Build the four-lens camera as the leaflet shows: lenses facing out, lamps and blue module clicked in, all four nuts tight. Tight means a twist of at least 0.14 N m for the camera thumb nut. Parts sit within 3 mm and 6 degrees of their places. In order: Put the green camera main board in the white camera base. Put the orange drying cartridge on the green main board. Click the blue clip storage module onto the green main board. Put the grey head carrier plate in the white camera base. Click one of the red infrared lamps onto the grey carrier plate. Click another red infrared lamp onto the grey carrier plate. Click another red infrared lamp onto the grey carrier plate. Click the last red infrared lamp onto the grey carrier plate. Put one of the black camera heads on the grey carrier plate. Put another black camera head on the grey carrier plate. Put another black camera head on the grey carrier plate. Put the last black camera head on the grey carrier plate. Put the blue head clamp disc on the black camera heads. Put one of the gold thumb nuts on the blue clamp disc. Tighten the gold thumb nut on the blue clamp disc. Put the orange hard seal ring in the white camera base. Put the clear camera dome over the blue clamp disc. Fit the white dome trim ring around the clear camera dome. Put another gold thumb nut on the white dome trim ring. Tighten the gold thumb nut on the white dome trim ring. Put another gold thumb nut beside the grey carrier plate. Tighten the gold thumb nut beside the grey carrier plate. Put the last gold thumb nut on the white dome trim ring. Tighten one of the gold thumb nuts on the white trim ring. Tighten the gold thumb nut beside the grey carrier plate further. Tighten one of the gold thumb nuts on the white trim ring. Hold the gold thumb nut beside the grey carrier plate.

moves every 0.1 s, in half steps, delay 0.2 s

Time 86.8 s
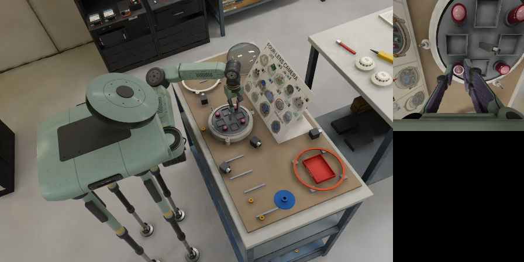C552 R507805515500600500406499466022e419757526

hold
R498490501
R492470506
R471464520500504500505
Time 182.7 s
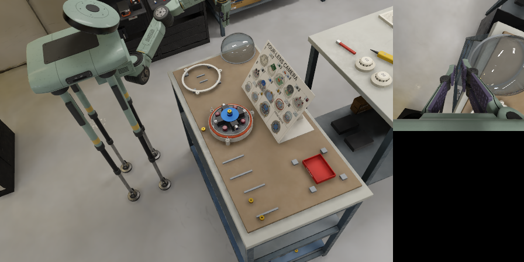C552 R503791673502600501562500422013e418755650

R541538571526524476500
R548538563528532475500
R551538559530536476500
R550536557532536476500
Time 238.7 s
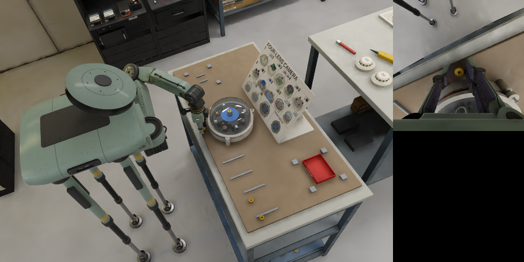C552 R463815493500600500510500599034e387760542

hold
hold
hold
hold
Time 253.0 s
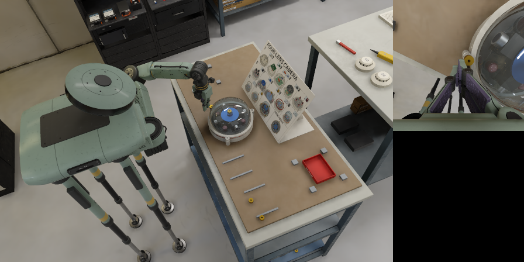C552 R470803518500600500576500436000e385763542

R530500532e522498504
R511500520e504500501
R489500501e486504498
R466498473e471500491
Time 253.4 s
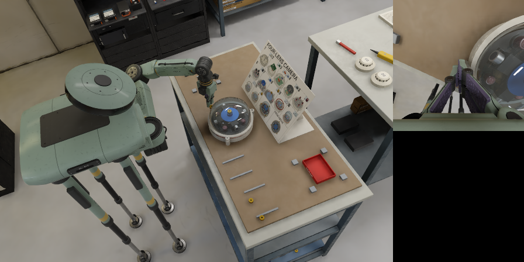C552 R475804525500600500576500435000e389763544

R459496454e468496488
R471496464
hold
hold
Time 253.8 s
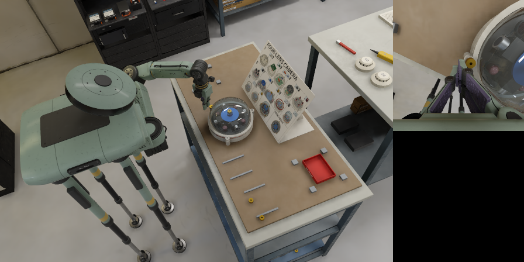C552 R469803519501600500576500435000e385763542

hold
R506502500
R515504500
R523504513
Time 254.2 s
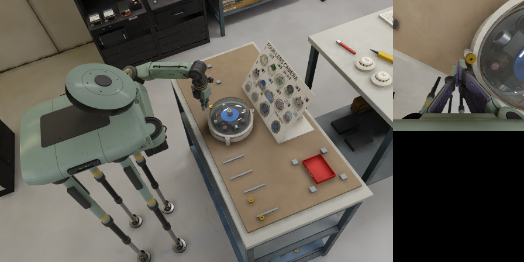C552 R469803518500600500576500435000e384763542

R527502527
R534502533e523500507
R530502532e522498504
R511500520e504500501
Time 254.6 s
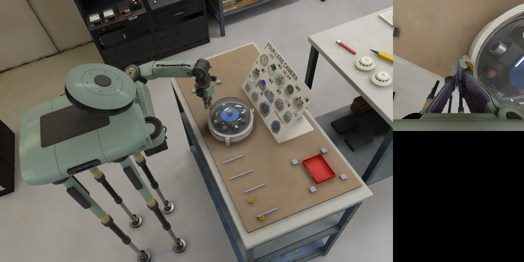C552 R474804523500600500576500436000e389763543

R489500501e484504497
R466500473e469502493
R460500452e467498490
R479500465
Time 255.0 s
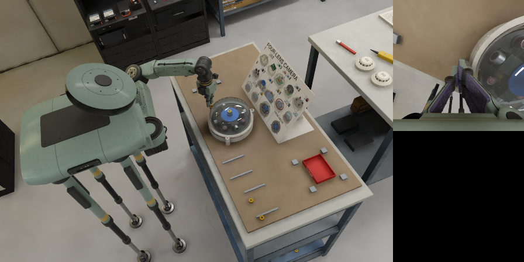C552 R474804524500600500576500435000e388763543

R502500486
R519500512
R527500527
R532502533
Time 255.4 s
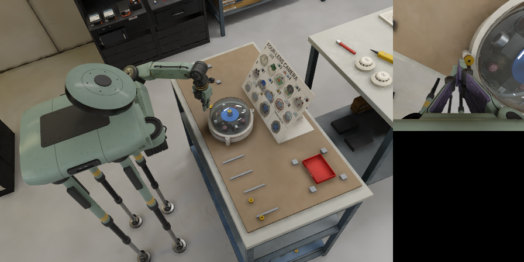C552 R471804519500600500577500436000e386763543

R529502530e520498504
R509500519
R491500502
R468498474
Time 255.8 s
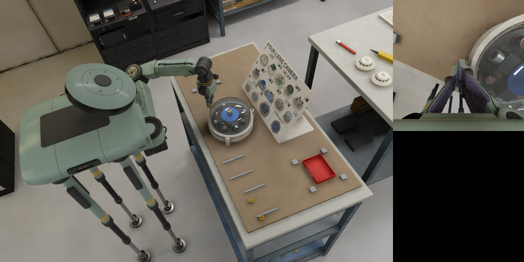C552 R475804525500600500576500435000e389763543

R459494456e467496490
R471496466e478494491
Re493496496
hold
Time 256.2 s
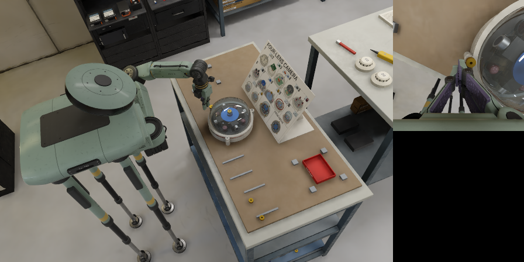C552 R469803518501600501576500435000e384763542

hold
R507502498
R515504500
R520504510
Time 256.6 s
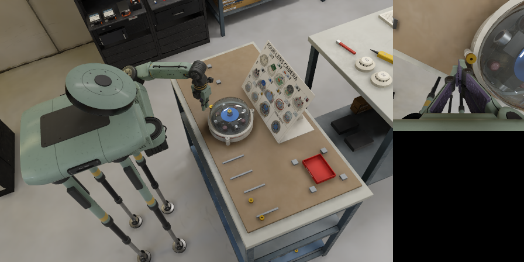C552 R469803518500600500576500435000e384763542

R523502520
R526502525
R524500524e518498503
R508500515e500498500
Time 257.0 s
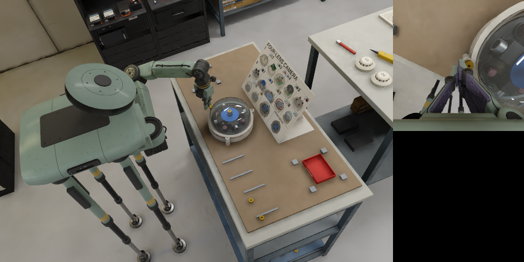C552 R473804522500600500576500436000e388763543

R489500503e485500495
R472498481e475500492
R467496465e473500492
R477496472e483500495
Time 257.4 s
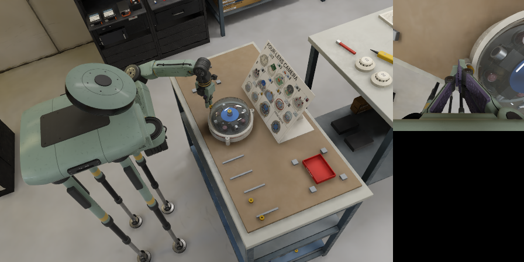C552 R471804522500600500576500435000e386763543

Re497498497
hold
hold
R501480498
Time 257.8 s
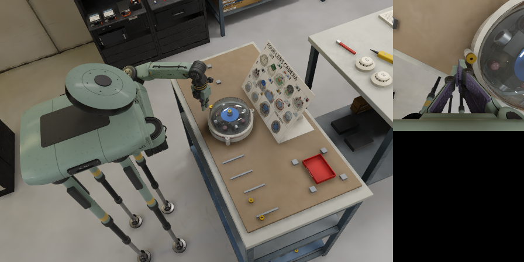C552 R469803518500600500576500436000e384763542

R502456494
R508430481500498500500e516456488
R512416468500496500510e529446486
R518416447500494500507e553462497
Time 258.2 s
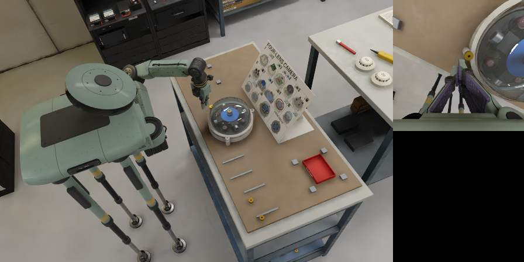C552 R469797517500600500576500436000e384761542

R525432430499492502509e575482508
R532452414499490502500e588484508
R535474406500488500506e584476498
R537492398500488500500e587478495
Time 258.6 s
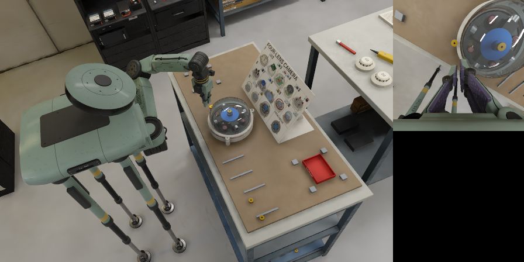C552 R474780503500600500580500440008e399752541

R537508398498488499503e588482491
R537520398498488499500e584478486
R536526400498488499503e591488483
R536528400498488499500e606502482
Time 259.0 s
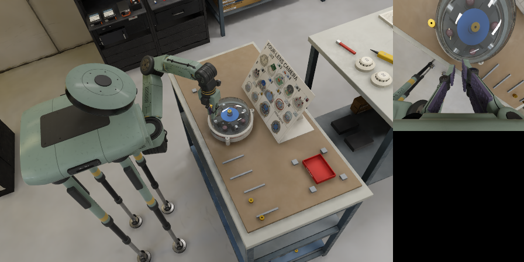C552 R481780484500600501585500447014e413748539

R536530402498488499500e615516478
R536530402498488499500e617520471
R536530400498488499504e615518459
R536530402498488499500e611520452
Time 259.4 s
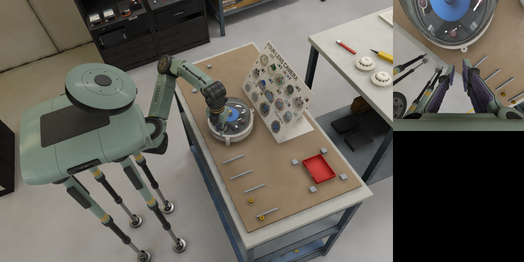C552 R488785463500600501589500454017e435747535

R536530400498488499504e603516441
R536528402498488499500e596520437
R536528400499488498500e588512428
R536530402499488498500e575504424
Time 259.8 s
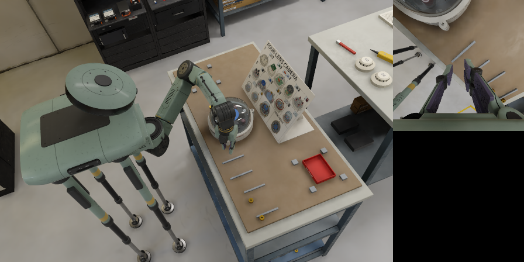C552 R497792440499600500593501464025e463751521

R535530404499488498504e576518423
R536530402498490499500e573524416
R539530399498490499504e560512412
R538530401499488498500e548502410
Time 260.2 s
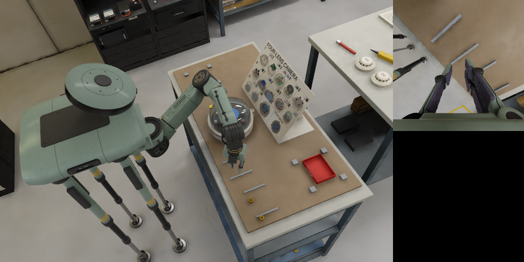C552 R503798421500600500596500471029e476753508

R536528402499488498500e542502410
R533528412498490499500e533506418
R529526423499490498500
R521526452499494498500
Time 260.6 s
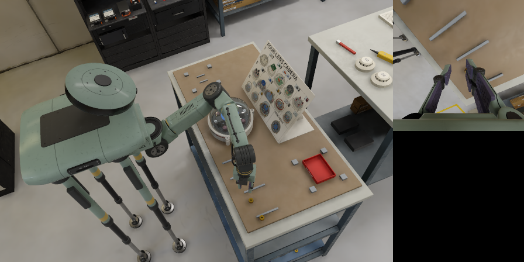C552 R511804398499600500598501479032e489755485

R511526478
R506518495
hold
hold
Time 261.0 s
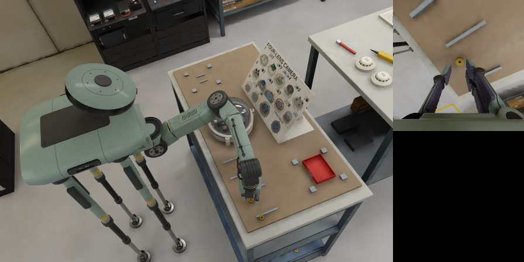C552 R514809391500600500598500482032e491757478

hold
hold
R502512501
R502524499
R502530499
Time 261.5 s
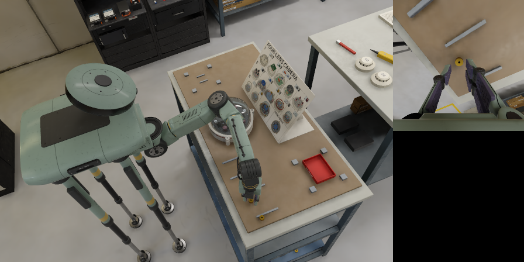C552 R514810391500600500598500482032e492757479

R500524500e502504501
hold
R500504500
hold
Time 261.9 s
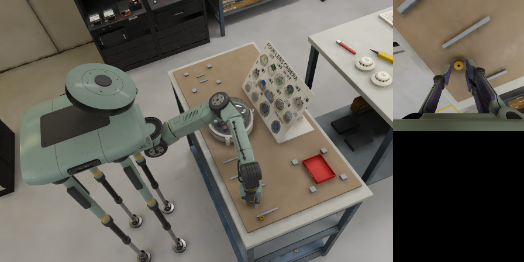C552 R514815391500600500598500482032e492760479

R500500500500500500478
hold
hold
hold
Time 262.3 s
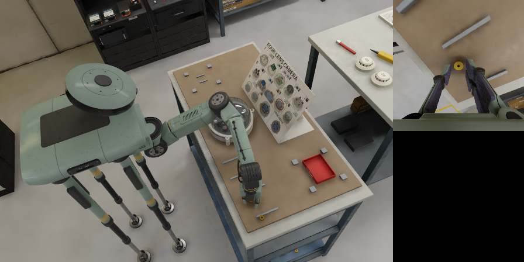C552 R514815391500600500598500482028e492760479

hold
hold
hold
hold
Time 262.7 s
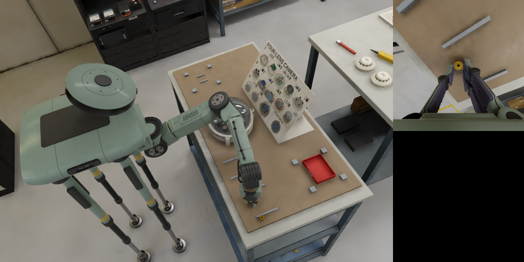C552 R514815391500600500598500482018e492759479

hold
hold
R498482506
R497464516
R488458547
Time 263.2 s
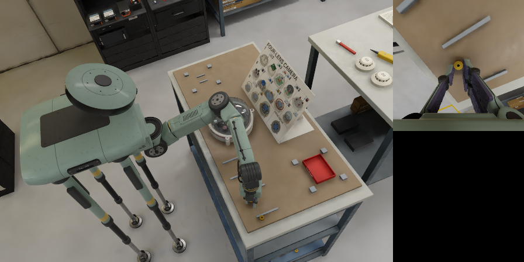C552 R514815391500600500598500482018e492759479

R478466581500502500500e469482574
R474472601e460486592
R473474603501502502500e456492591
R474476601501502502500e451496587
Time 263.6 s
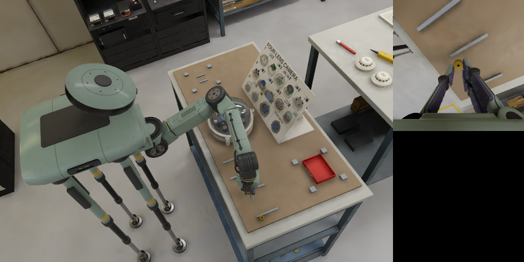C552 R512808401501600499598499481018e488756488

R473474605e446502588
R472474606502502501500e441504585
R470474606e435506583
R471474604501502502500e435512577
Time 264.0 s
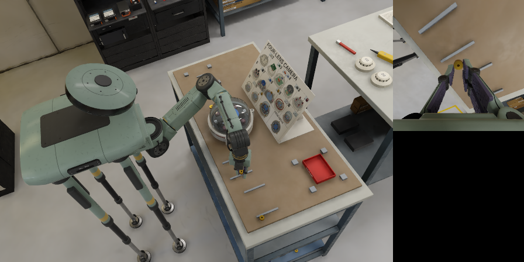C552 R506801425501600499598499480018e474756512

R473474603501502502500e432516572
R473474605e429518568
R473474605501502502500e425516561
R475476597501504502500e414494551
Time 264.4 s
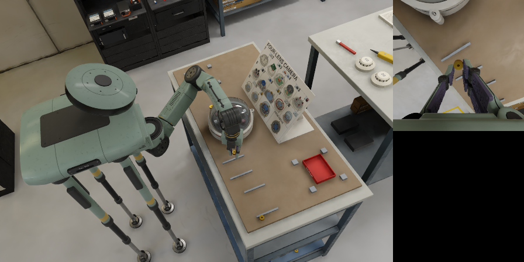C552 R500796447501600499598499479018e460759528

R479484583e419490540
R486498554e448500526
R492512527e476510516
R497514510
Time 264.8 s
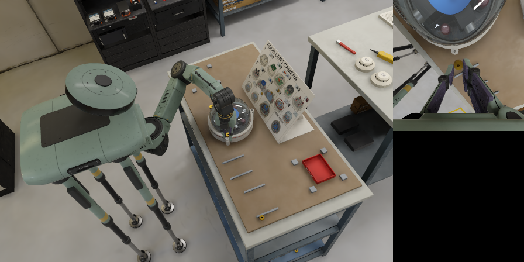C552 R495792465500600499597500477018e446759536

hold
R500500500
hold
hold
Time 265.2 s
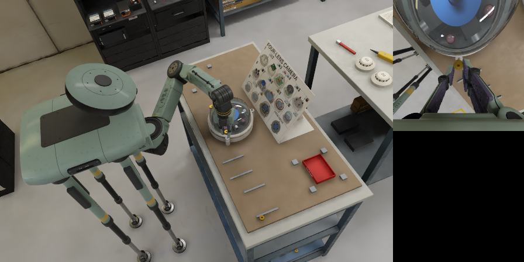C552 R494794468500600500597500477018e444760538

R500504500
R502510501
R502512501
R501512498498500501500
R501510498
R500512500
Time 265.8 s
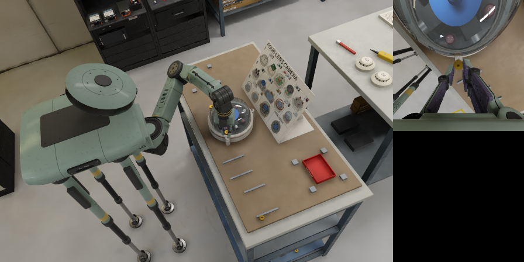C552 R494795469500600500597500477018e444762538

R500512500
R500510500
R500510500499500502500
R500512500
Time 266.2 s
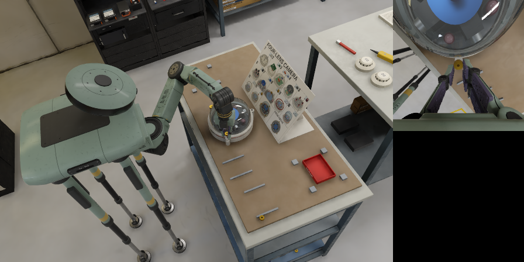C552 R494798468499600499597501477018e444763539

R500512500
R500510500
R500510500
R500510500
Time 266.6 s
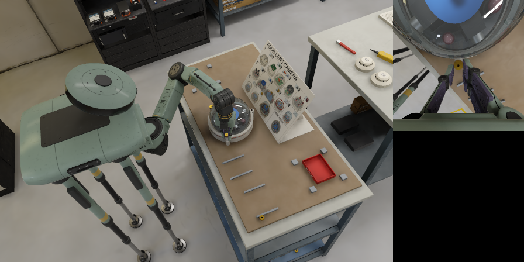C552 R494800468498600499597501477018e444764539

R500508500
R500500500
hold
hold
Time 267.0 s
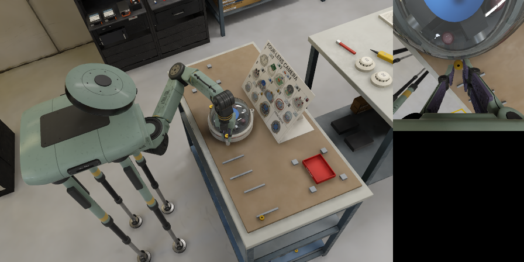C552 R494802468498600498597501477018e444765539

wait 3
R499500502500516500500e494492500
R498500501500532500500e490484499
R498500501500544500500e498496499
R498500501500548500500e498496499
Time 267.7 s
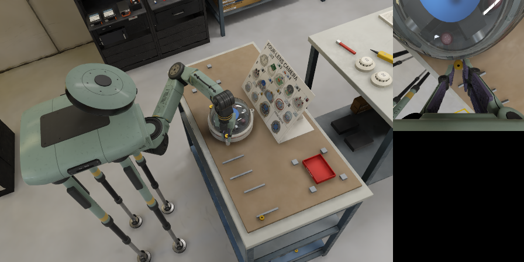C552 R494802468498600498595501470018e444765539

R498500501500550500500e494492500
R498500501500548500500e498498499
R499500502500540500500
R500500500500530500500e500498500
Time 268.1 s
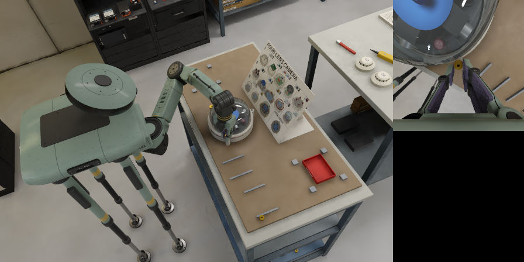C552 R493802468498600499579502439018e443763539

R500500500500518500500
hold
hold
R502500499500498500510
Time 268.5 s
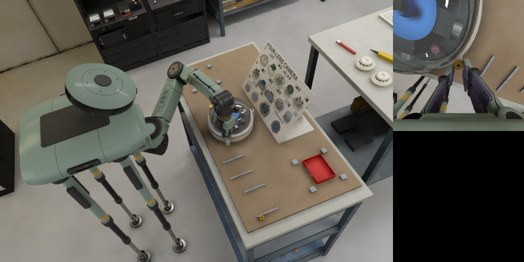C552 R493802469497600500566502425018e443763539

R502500499500498500508
hold
hold
R498498499
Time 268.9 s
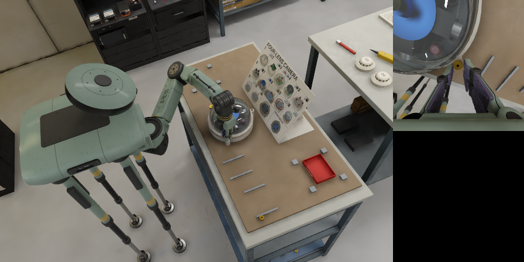C552 R493802469497600500567502425026e443763539

R499488496500494500500
R500478492500484500496e496474493
R506480487501458498500e491458487
R512490487501432498495e486450483
